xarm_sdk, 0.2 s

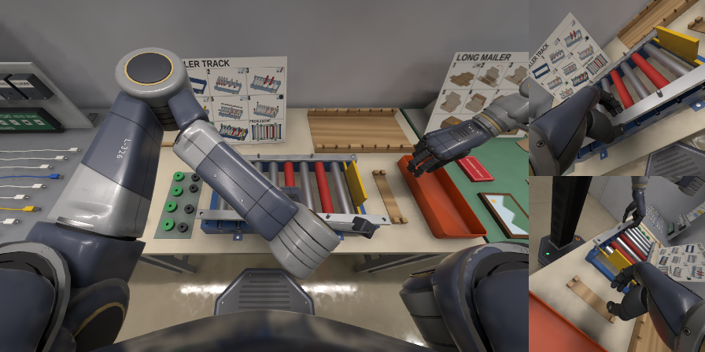R 396 -433 152, 0 0 -100, -18 98 0, 26, tips 15 26 125, 24 67 125, 6 68 125, -10 41 66, -21 40 59. L 281 -67 115, 0 -1 -100, -100 0 0, 18, tips 14 -30 124, 24 -63 125, 6 -64 126, -10 -43 56, -22 -41 51. Base. Head 0 56. Camera 104 -2 559, 56 0 -83, 0 -100 0
right.set_servo_cartesian([396.5, -432.7, 152.0, 180.0, 0.0, -169.7])
right.set_gripper_position(231)
right.move_thumb(15.3, 26.1, 124.5)
right.move_index(23.8, 66.8, 125.2)
right.move_middle(6.1, 67.6, 125.3)
right.move_ring(-9.9, 40.5, 65.8)
right.move_little(-21.1, 39.5, 59.2)
left.set_servo_cartesian([280.6, -67.2, 114.8, -179.9, -0.7, -89.8])
left.set_gripper_position(162)
left.move_thumb(14.0, -30.4, 124.0)
left.move_index(23.7, -63.4, 125.0)
left.move_middle(6.5, -63.9, 125.6)
left.move_ring(-10.5, -43.0, 55.9)
left.move_little(-21.8, -41.4, 50.8)
base.move(0.0, 0.0, 0.0)
head.move(0.0, 56.1)

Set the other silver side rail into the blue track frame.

right.set_servo_cartesian([396.2, -433.1, 151.9, 180.0, 0.0, -169.7])
right.move_thumb(15.4, 26.1, 124.5)
right.move_ring(-9.9, 40.5, 65.9)
right.move_little(-21.7, 39.6, 58.5)
left.set_servo_cartesian([280.3, -67.7, 116.1, -179.9, -0.8, -89.9])
left.set_gripper_position(30)
left.move_thumb(15.4, -54.2, 115.1)
left.move_index(21.5, -51.9, 121.1)
left.move_middle(5.4, -50.8, 120.1)
left.move_ring(-10.2, -42.5, 55.9)
left.move_little(-21.4, -41.4, 50.8)
base.move(0.1, -0.1, 0.0)
head.move(0.1, 56.0)
